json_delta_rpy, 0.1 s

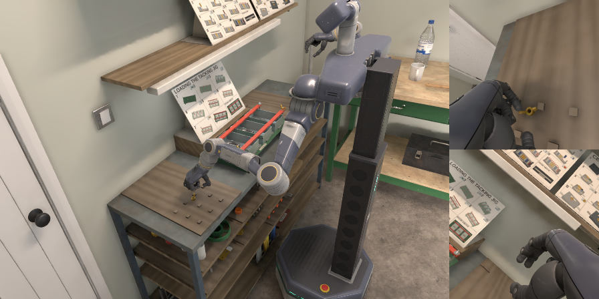R 330 -428 399, 47 12 -88, 85 23 48, 30, tips 15 24 125, 24 69 125, 6 69 125, -10 40 66, -21 40 59. L 446 448 65, -10 -8 -99, -76 -63 13, 20, tips 16 -23 106, 17 -72 108, 7 -43 74, -10 -40 66, -21 -39 59. Base. Camera -339 1265 1038, 50 -65 -57, -82 -57 -7

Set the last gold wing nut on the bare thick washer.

{"left": {"position": {"x": 4.1, "y": 4.5, "z": -2.1}, "rotation": {"roll": 1.2, "pitch": -1.5, "yaw": -4.0}, "grip": 0.13, "thumb": {"thumb_x": 0.8, "thumb_y": -8.3, "thumb_z": -1.5}, "index": {"index_x": 2.0, "index_y": 7.8, "index_z": -2.0}, "middle": {"middle_x": 0.0, "middle_y": 0.5, "middle_z": -1.9}, "ring": {"ring_x": 0.1, "ring_y": 0.7, "ring_z": -1.2}, "little": {"little_x": 0.0, "little_y": -0.6, "little_z": -1.9}}}
